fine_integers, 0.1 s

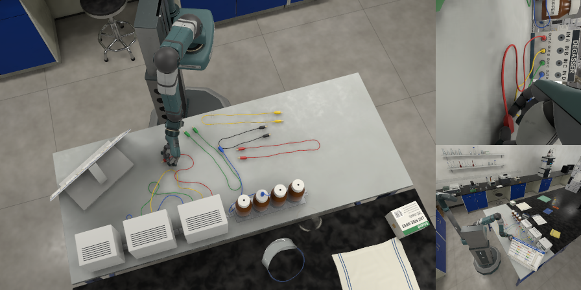R -21 -503 1, -56 -41 -72, 58 -81 1, 9, tips 17 31 106, 17 65 108, 6 43 74. Base. Camera 350 -1264 1943, -6 41 -91, 100 9 -3
-2134,-50305,108,25841,8285,-10423,857,1656,3051,10634,1747,6491,10763,630,4326,7398,0,0,0

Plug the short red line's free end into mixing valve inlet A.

-2207,-50180,-234,25888,8316,-10477,565,1751,3107,10700,1847,5991,10765,628,4325,7418,-13,0,5
